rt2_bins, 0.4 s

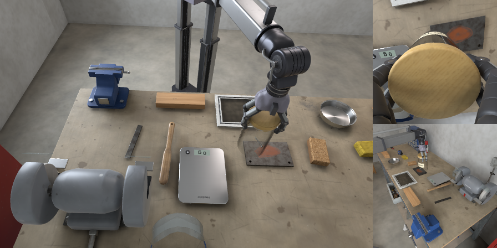R 488 866 199, 0 0 -100, -60 80 0, 85, tips 19 -51 147, 18 50 147, -18 50 146, -18 -50 147. Camera 1013 1024 796, -45 -42 -78, -72 70 4

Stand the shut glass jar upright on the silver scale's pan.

0 198 113 128 128 129 152 112 128 128 128 128 128 128 128 128 128 128 128 128
